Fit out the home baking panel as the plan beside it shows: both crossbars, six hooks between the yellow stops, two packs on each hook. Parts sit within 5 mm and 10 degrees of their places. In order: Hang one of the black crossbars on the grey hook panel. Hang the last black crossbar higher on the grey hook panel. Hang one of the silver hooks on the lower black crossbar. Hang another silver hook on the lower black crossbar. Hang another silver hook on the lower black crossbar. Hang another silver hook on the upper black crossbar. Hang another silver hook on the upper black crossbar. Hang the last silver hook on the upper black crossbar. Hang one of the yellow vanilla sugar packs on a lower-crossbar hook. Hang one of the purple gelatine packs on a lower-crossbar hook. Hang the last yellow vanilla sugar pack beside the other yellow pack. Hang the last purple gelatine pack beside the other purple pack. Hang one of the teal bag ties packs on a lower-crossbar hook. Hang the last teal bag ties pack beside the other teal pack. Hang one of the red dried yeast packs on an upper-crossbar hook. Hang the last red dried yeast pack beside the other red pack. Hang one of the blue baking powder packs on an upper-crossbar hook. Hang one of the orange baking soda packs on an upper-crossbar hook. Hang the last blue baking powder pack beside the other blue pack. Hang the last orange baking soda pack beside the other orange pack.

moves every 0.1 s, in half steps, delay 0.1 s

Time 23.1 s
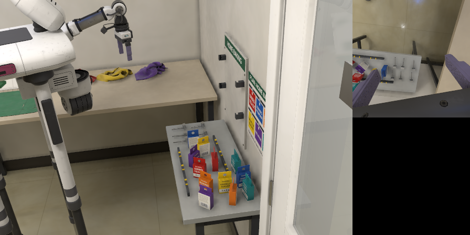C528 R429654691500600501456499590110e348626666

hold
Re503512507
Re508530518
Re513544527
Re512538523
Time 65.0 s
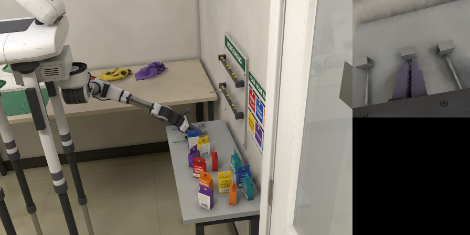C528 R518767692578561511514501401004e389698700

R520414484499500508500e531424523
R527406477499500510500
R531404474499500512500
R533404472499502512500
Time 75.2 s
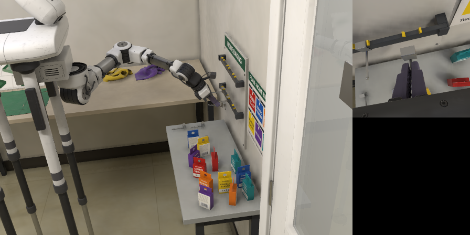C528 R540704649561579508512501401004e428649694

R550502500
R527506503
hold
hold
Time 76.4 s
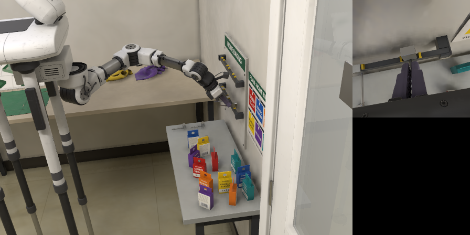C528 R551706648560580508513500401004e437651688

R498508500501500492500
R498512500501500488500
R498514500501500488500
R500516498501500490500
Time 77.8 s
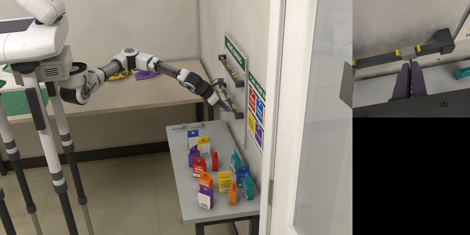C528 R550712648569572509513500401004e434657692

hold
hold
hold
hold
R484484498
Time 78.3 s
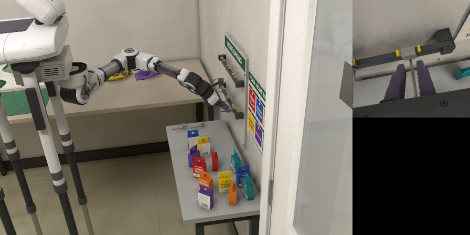C528 R550712648569572509513500401020e434657692

R468470498500500500510
R450472502
R441490509e455482526
R441518529500498500500
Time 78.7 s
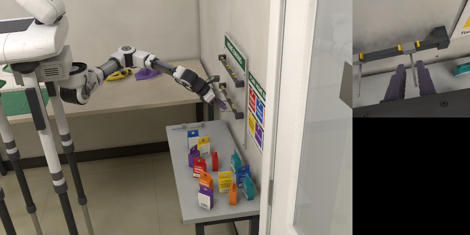C528 R544708648569572509513500401020e429655694

R446542551
R445558565500498500500
R444562571
R442562573500498500500
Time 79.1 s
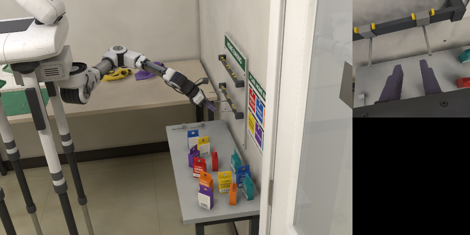C528 R532715657569571510514500401030e417657700

R444562573500498498500
R444562573500496498500
R442564573
R442562575502498500500
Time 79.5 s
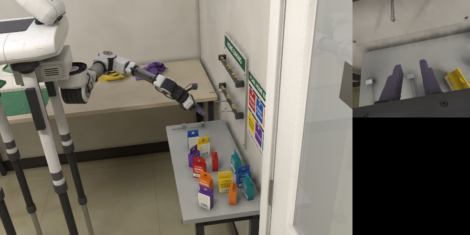C528 R520728672570571511516500401030e400664705

R442562575
R444562575500498498500
R444564573500496498500
R442564573
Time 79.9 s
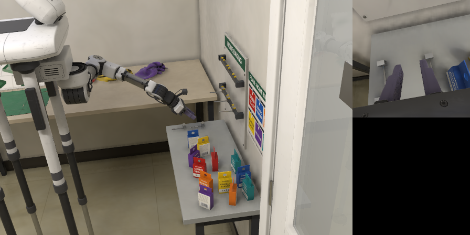C528 R508741688570570513517501401030e385670707

R442562573500498500500
R444560571500498500500
R449556566500498498500
R460544553
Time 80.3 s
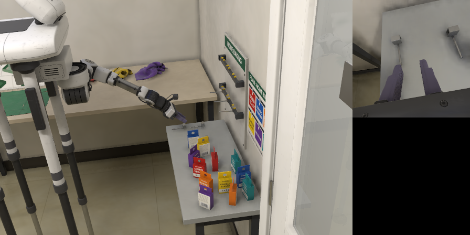C528 R496754703570570514519501402030e373673706

R472530538500498500500
R486516520
R495506507
hold
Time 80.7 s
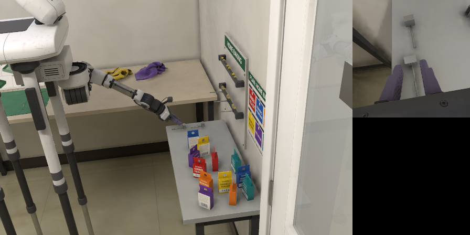C528 R489761711571569515520501402030e369675705

hold
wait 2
R502518500e498524496
R502534500e497542492
R502544500e499544492
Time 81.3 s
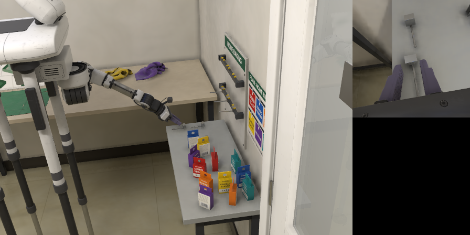C528 R489762711570569515520501402030e369676705

R502536502502500498500e503532494
R500524500e502520496
Re500508498
hold
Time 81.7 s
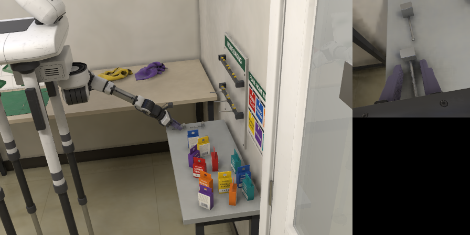C528 R490769711571569515520501402030e369684703

R500500500500500502470
hold
R500500500500500500500
hold
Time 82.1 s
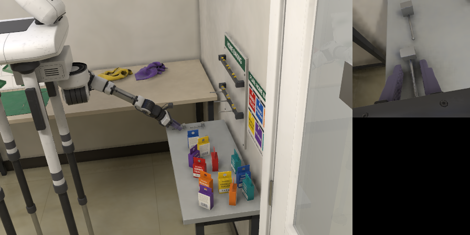C528 R490769711571569515520501402029e370683703

hold
hold
hold
hold
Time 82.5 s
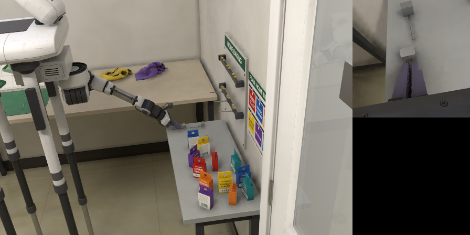C528 R490769711571569515520501402004e369684703

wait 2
R500480500
R502456500
R514430496498500502500e512436513
R527416493498502504500e530418515
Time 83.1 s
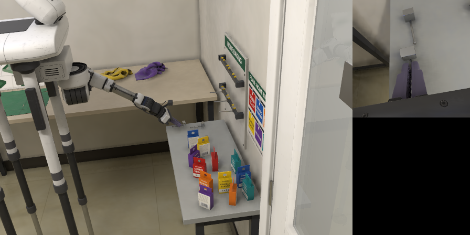C528 R490764711571569515520501402003e369680704

R537406492499502506500
R541404491499502508500
R543402491499502508500
R543404491499502506500e559384487
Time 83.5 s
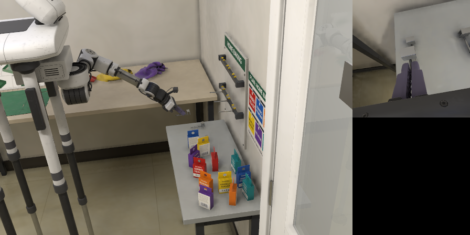C528 R498744709568572513518501402003e377660707

R543406491499502506500e554392477
R545404491501502506500e540420479
R545404489501502508500e522452485
R543406489499502508500e511484495
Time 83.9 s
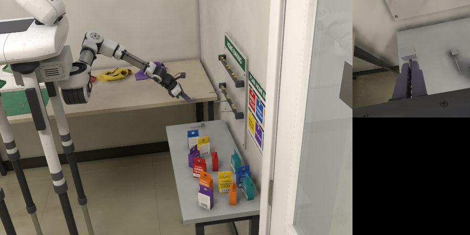C528 R506727707565575512517501401003e389638703

R543406491497502506500e512494497
R543406491499502506500e516500498
R543404491499502506500e524502497
R545404489499502508500e532508498
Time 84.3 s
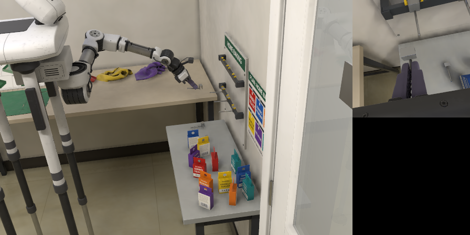C528 R516704705560579510515501401003e392635702

R545404491499502506500e540504495
R543404491499502506500e545502493
R543404493499502506500e551498488
R543404491499502506500e558492483
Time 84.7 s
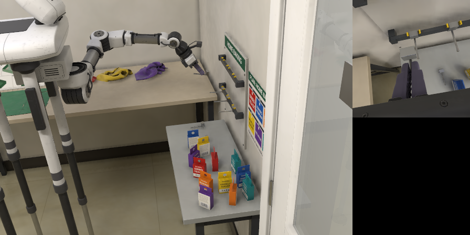C528 R525684703556582508513500401003e399636701

R545406491501502506500e564496480
R545412493501502506500
R554436496501502506500
R563460501
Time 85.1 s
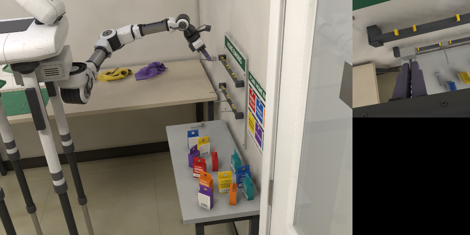C528 R534666701552585506512500401003e412635698

R559488503
R547502504
R525506503
R508502501
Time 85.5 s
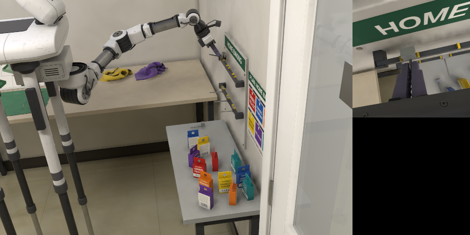C528 R545663702551586506511500401003e426635691

hold
hold
R498506502498500502500
R498514504498498504500e506516501
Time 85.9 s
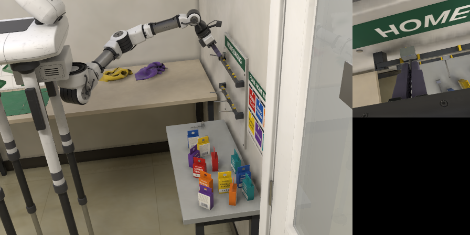C528 R545663702552585506511501401003e427636691

R498516504498498502500e504516503
R500514500
R496508500
R494504499
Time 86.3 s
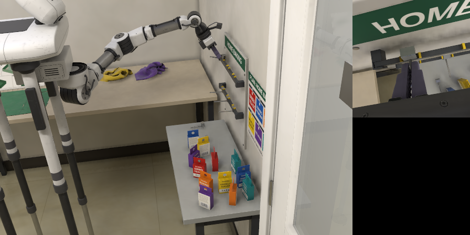C528 R545666702550586506512500401004e427638692

R494504501500500496500
R498506500501500492500
R498512500501500490500
R500516498501500488500
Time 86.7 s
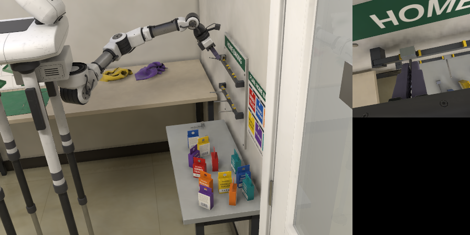C528 R544668702553584507512500401003e425639693

R500518498501500488500
R500516500501500492500
R500514500501500494500
R500512500
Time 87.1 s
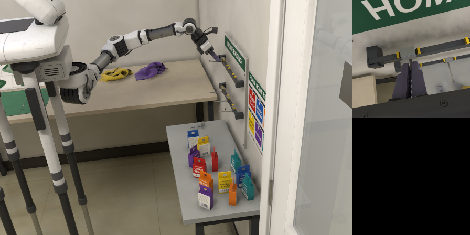C528 R544671702559580507512500401004e420642696

hold
hold
hold
R500500500500500500516
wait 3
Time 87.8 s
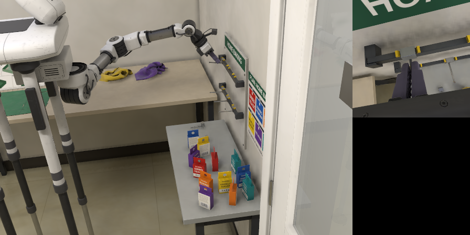C528 R544672702560580507513500401004e419643697

hold
hold
hold
hold
R486486500
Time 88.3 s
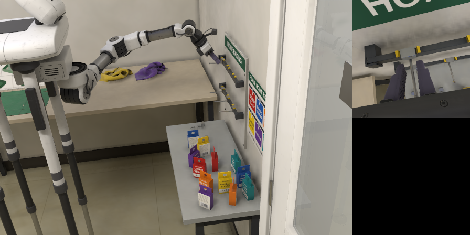C528 R544672702560580507513500401020e419643697

R470472498e471480508
R443470495e446478517
R427484493500500500510e428486523
R429510496e426498523
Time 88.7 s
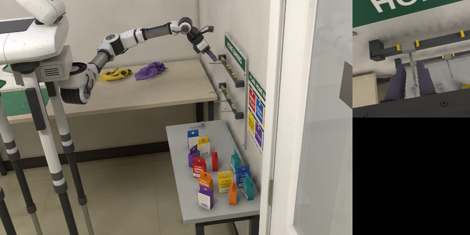C528 R540669702560579508513500401020e413640699

R444534501500500498500
R464566506
R479588511500498496500e468546518
R487602512500498496500e474550515
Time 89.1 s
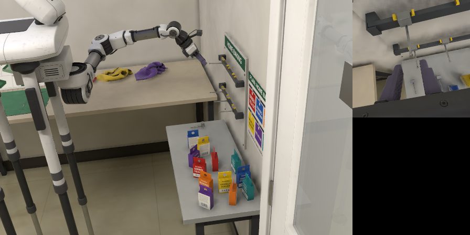C528 R526674701561579508513500401030e400643703

R488604514502498496500e475552513
R490604513502498496500e479556511
R490604513499498494500e479558509
R489604511499498494500e483558506
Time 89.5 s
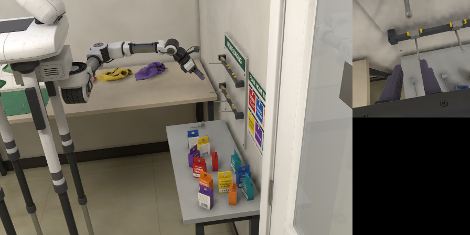C528 R523695704563577510515501401030e395654706

R488604514502498496500e484556504
R488604514502498496500
R490606513502496496500
R490600513501496494500
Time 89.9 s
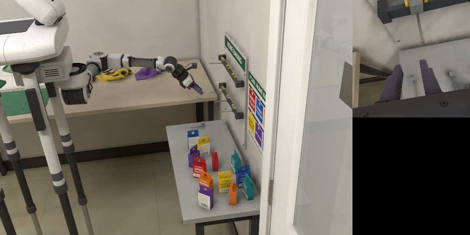C528 R521717707566574511516501401030e392666706

R488604514
R488604516500498496500
R490604513501498494500
R489600511501498494500
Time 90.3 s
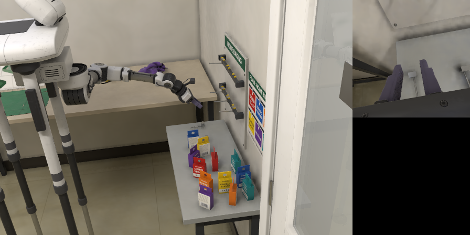C528 R519739710568572513518500402030e389680705

R489590511502498496500
R491570511500498498500
R495550507500498498500
R498526504
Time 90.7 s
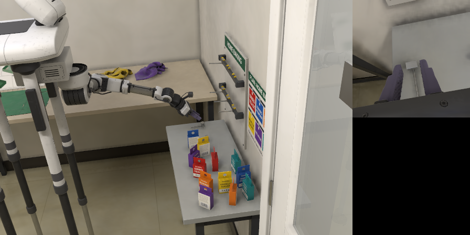C528 R517757713570570514519501402030e388692702

hold
hold
hold
R496518498
R494536497
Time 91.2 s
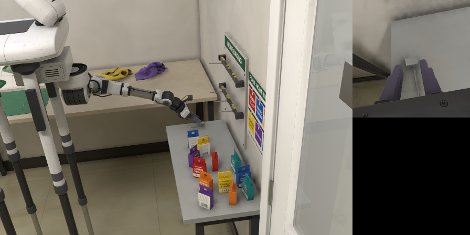C528 R516761713571569515520500402030e388694701

R494544499
R498536500
R500522500
hold
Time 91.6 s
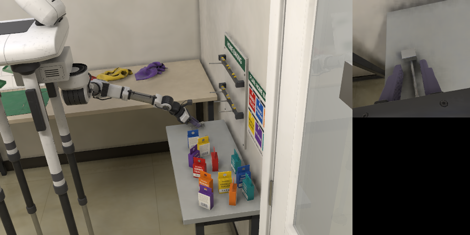C528 R515768713571569515520500402030e388698700

R500502500
R500500500500500500470
hold
hold
hold
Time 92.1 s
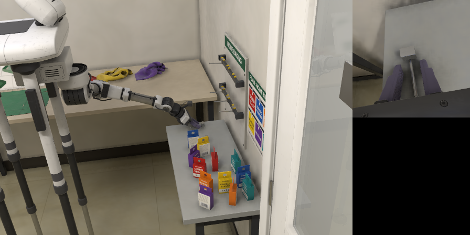C528 R516769713571569515520501402030e388699700

hold
hold
hold
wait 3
R500480500
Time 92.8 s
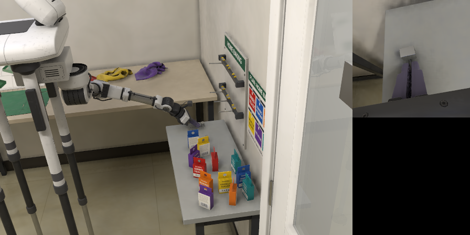C528 R516769713571569515520501402004e388699700

R500456498
R497428488500500502500
R495410478498502504500
R494400470499502506500e492442519
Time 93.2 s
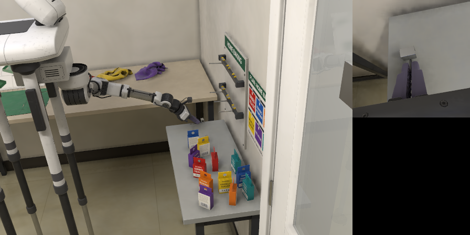C528 R515761712570570515520501402003e387695701

R494400466499502508500e496440517
R494400463499502508500
R494398464499502506500
R496400462499502506500
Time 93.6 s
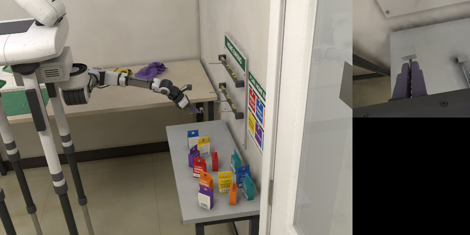C528 R514740705567573513519501402003e385682705

R496400464499502508500
R502400464499504508500
R506400463499504508500
R514400462499502506500
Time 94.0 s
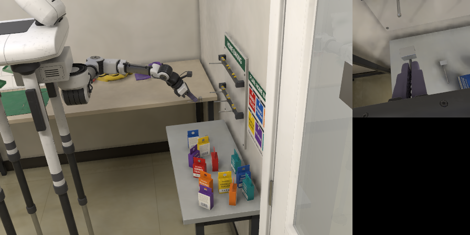C528 R513719697563576512517501401003e387668707

R520402463499502506500
R528404462499502506500
R534406464499502508500e551438486
R540408463499502508500e558438481
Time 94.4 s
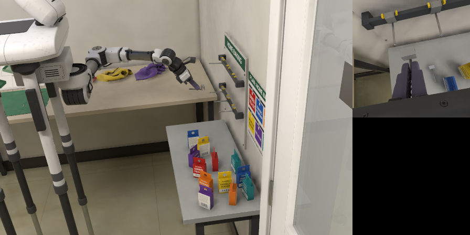C528 R517699689560580510515501401003e394655706

R544408465499502506500e562444477
R548412464499502506500e565450472
R552414466501502506500e567454468
R554414465501502506500e570454461
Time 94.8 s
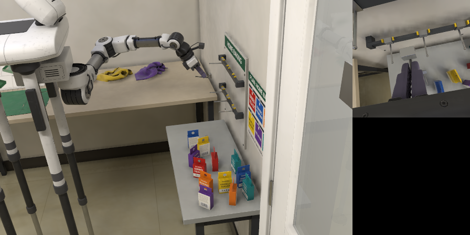C528 R526680682556583508514500401003e407644701

R555420467499502506500e569458457
R561440475498502504500e571474457
R567464486e570488459
R560490497500500502500e558498465
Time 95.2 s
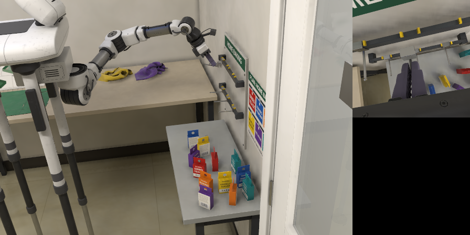C528 R538664675552585506512500401003e422636693

R547504503e541504475
R527506503
hold
hold
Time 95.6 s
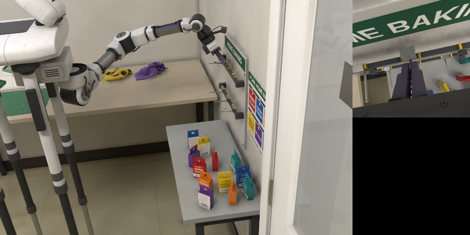C528 R548663675551586506512500401003e431636688

hold
R500506500
R500514500500500502500
R498516502
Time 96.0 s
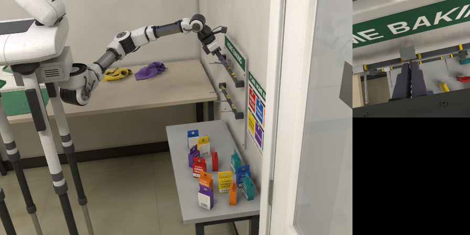C528 R548664675551586506512500401003e431636688

R498514500
R496508500
R496504498
R496504498500500496500
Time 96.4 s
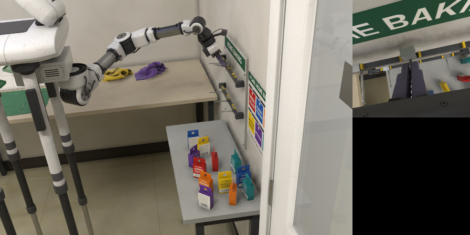C528 R547666675550586506512500401003e431637689

R496506498501500492500
R498512502501500490500
R498516500501500488500
R500518500501500490500
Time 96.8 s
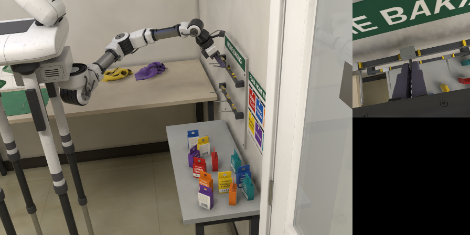C528 R547668675554584507512500401004e428639691

R498516500501500492500
R500514498e487506508
R500512500500500496500e491500505
R500506500
